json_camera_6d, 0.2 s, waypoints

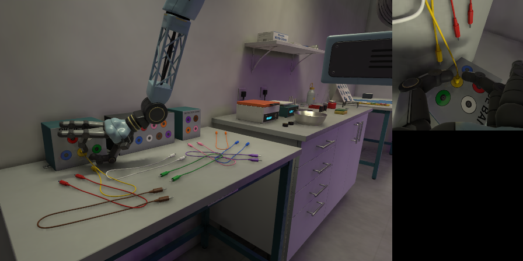R -376 83 812, -82 56 -7, -42 -69 -59, 16, tips 0 -21 158, 30 120 161, 0 19 160, -30 121 160. Camera 330, 2 -97 -24
{"arm": {"position": [-0.376, 0.083, 0.812], "rotation": [0.383, 0.460, -0.801, -0.419, -0.686, -0.594], "gripper": 0.016, "thumb": [0.000, -0.021, 0.158], "index": [0.030, 0.120, 0.161], "middle": [0.000, 0.019, 0.160], "ring": [-0.030, 0.121, 0.160]}}

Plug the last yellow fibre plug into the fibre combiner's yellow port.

{"arm": {"position": [-0.361, 0.071, 0.807], "rotation": [0.387, 0.458, -0.801, -0.419, -0.686, -0.595], "gripper": 0.025, "thumb": [0.000, -0.025, 0.158], "index": [0.030, 0.125, 0.157], "middle": [0.000, 0.022, 0.160], "ring": [-0.030, 0.124, 0.157]}}
